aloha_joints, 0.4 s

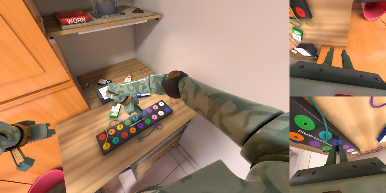R joints 83 2 -111 55 -140 121 -61, 499 -136 57, -17 -53 -83, 97 -25 -3, 11. L joints 46 62 -51 132 75 -100 90, 449 272 170, 50 0 -87, 0 100 0, 26. Torso joints 354. Base. Head -20 47. Camera 135 -27 590, 64 -24 -73, -34 -94 0
[0.806, 1.087, -0.889, 2.298, 1.301, -1.749, 1.579, 0.23, 1.441, 0.030, -1.929, 0.956, -2.450, 2.108, -1.056, 0.10, 0.354, 0.000, 0.000, 0.000, -0.351, 0.816]

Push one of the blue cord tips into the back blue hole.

[0.807, 1.085, -0.889, 2.297, 1.301, -1.749, 1.578, 0.23, 1.421, 0.020, -1.930, 0.927, -2.452, 2.088, -1.055, 0.00, 0.354, 0.000, 0.000, 0.000, -0.351, 0.816]
